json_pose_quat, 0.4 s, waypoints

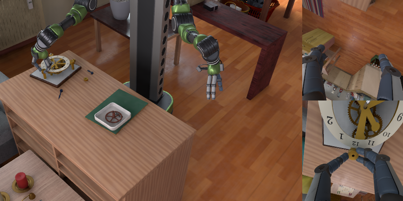R 637 -286 883, 0 1 -100, -29 96 1, 15, tips 0 -17 144, 12 16 146, -12 15 146. L 531 685 1057, 33 34 -88, -94 6 -33, 126, tips 0 75 145, 12 -74 147, -12 -74 147. Base. Camera 1761 931 2073, -67 -32 -67, -46 89 4
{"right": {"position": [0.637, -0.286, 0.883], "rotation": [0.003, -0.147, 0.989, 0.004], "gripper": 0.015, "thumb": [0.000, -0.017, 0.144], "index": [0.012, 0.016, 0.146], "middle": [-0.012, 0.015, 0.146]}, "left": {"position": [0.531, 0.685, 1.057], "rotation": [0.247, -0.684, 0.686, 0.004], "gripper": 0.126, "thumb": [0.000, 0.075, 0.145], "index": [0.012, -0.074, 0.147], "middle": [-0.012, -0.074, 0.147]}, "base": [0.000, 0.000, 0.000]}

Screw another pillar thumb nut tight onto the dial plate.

{"right": {"position": [0.636, -0.286, 0.883], "rotation": [0.000, 0.185, 0.983, -0.002], "gripper": 0.002, "thumb": [0.000, -0.018, 0.144], "index": [0.012, 0.017, 0.146], "middle": [-0.012, 0.015, 0.145]}, "left": {"position": [0.532, 0.685, 1.057]}, "base": [0.000, 0.001, 0.000]}
